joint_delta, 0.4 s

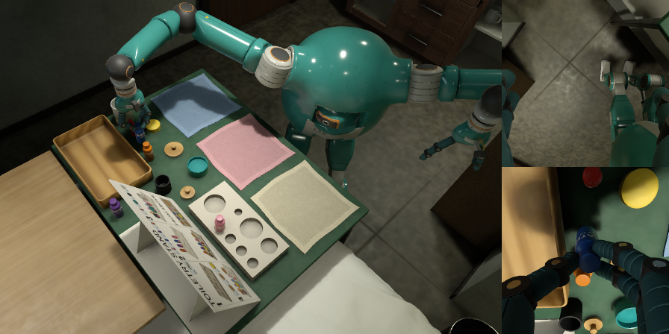R joints 121 138 -97 95 -78 90 23, 274 -652 123, 0 0 -100, -76 65 0, 11, tips 0 -13 145, 12 15 147, -12 15 146. L joints 142 108 -80 133 -57 102 -32, 331 301 223, 0 0 -100, 0 -100 0, 126, tips 0 75 145, 12 -74 147, -12 -74 147. Torso joints 356. Base. Camera 1049 -225 1057, -58 -3 -81, -13 99 5

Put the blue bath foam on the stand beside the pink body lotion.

R505472614476510615530489t500512495i500490496m500490496 L499500500499499499499500 B500500500
